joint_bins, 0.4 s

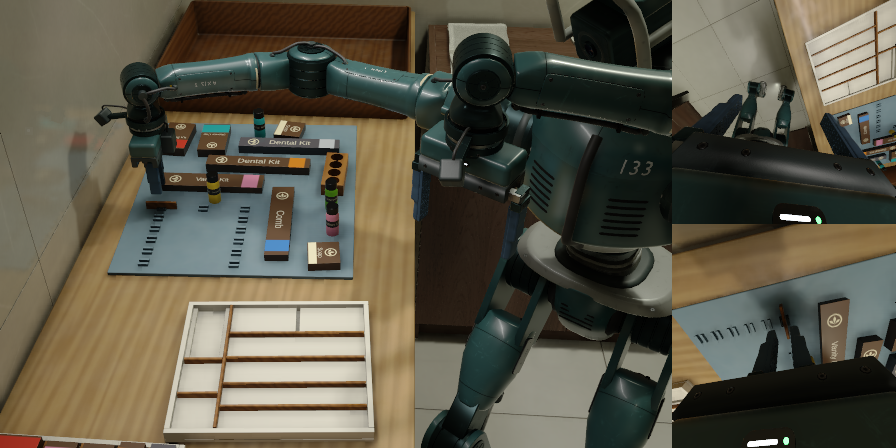R joints 79 86 -75 51 -93 93 19, 324 -725 69, -1 0 -100, -81 -58 0, 19. L joints 140 -1 -109 64 -38 98 -120, 414 -44 348, 0 0 -100, 0 -100 0, 110. Torso joints 374. Base. Camera 1110 297 956, -62 -48 -62, -61 80 0

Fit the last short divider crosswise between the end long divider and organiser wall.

125 128 126 127 131 124 127 43 128 128 128 128 128 128 128 255 128 128 128 128
